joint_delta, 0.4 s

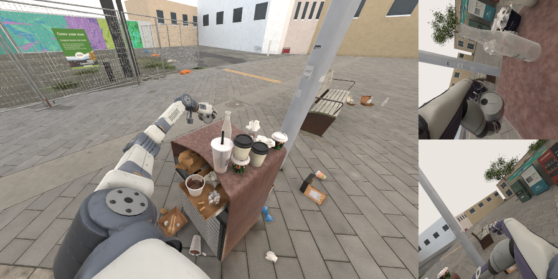R joints -37 31 41 141 -96 24 -137, 407 -322 1089, 64 76 -11, 76 -59 29, 96, tips 15 -12 123, 21 106 124, 4 106 125, -13 107 122, -28 104 102. L joints 48 61 -19 56 84 -54 -78, 660 647 1002, 48 37 -80, -76 63 -17, 59, tips 15 -9 124, 21 -83 125, 4 -83 125, -12 -77 122, -27 -80 109. Torso joints 680. Head 46 36. Camera 111 63 1408, 56 59 -58, 72 -69 0

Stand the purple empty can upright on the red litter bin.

L436573513564540491707485t499491500i500506499m500503499r500500500l500500500
